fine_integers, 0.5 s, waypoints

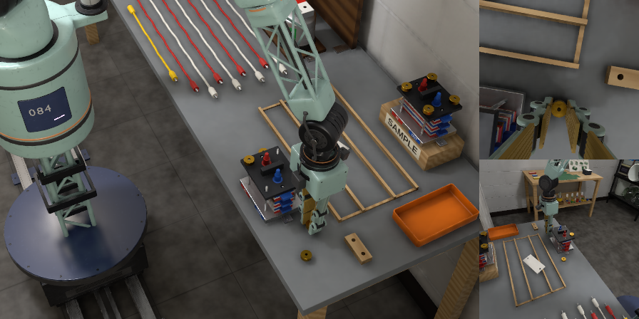R 707 486 31, 0 -1 -100, 100 2 0, 24. Base. Camera 1538 -120 1428, -59 29 -75, 45 89 -1
70681,48649,3117,21954,22410,-56,2394,0,0,0

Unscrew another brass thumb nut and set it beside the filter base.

70606,48622,2918,21975,22389,-14,3929,-15,21,-2
